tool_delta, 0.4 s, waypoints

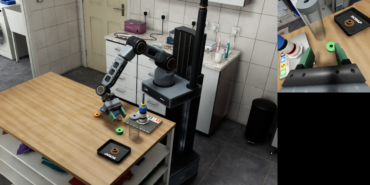R -89 921 1351, 53 50 -68, -79 1 -61, 60. Base. Camera 1001, 1 49 87, 100 -3 0

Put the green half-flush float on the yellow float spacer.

R485526509499500500500 B500500500
